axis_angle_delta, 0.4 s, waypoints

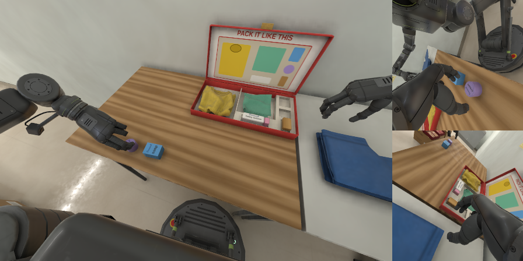R 507 -343 128, 1 0 -100, 9 100 0, 59, tips 15 10 125, 24 84 126, 6 84 125, -10 41 66, -21 39 60. L 309 337 71, 34 -22 -91, 53 85 0, 68, tips 15 -5 124, 24 -88 126, 6 -88 125, -10 -41 66, -21 -39 60. Base. Camera 145 19 458, 54 16 -83, 24 -97 -4

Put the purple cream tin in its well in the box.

right position: 0.0 0.0 0.0; rotation: 0.98 0.21 0.03 0.1; gripper: 6.0; thumb: 0.0 0.0 0.0; index: 0.0 0.0 0.0; middle: 0.0 0.0 0.0; ring: 0.0 0.0 -0.1; little: 0.0 0.0 -0.1
left position: -0.1 -0.2 -2.4; gripper: 5.9; thumb: 0.0 -0.4 0.0; index: 0.0 0.3 0.0; middle: 0.0 0.4 0.0; ring: 0.0 0.0 0.0; little: 0.0 0.0 -0.1
